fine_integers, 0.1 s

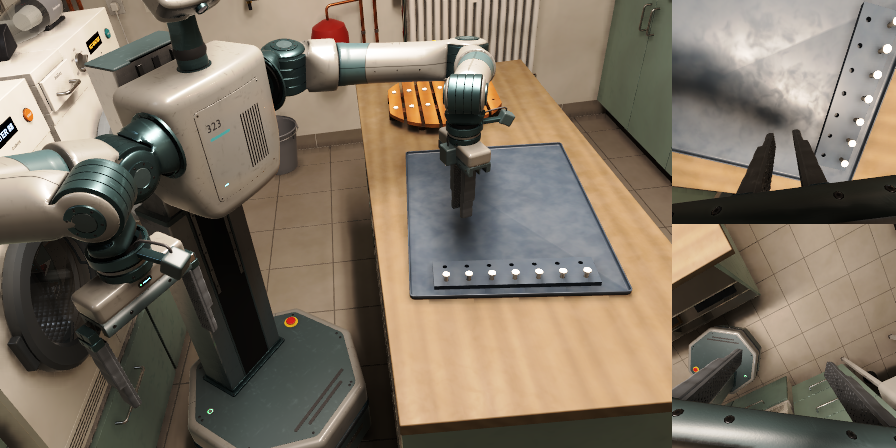R 403 -452 243, 0 0 -100, 0 -100 0, 128. L 534 203 96, -1 0 -100, 78 -62 0, 28. Base. Camera 901 -672 791, -51 62 -60, 82 56 -12
40263,-45152,24268,-31410,-4,40,12800,53357,20271,9568,-28262,-13682,85,2753,0,0,0

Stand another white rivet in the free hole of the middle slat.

40272,-45135,24276,-31404,-5,20,12800,56951,13880,9217,-28334,-13711,7,2753,-2,12,-4
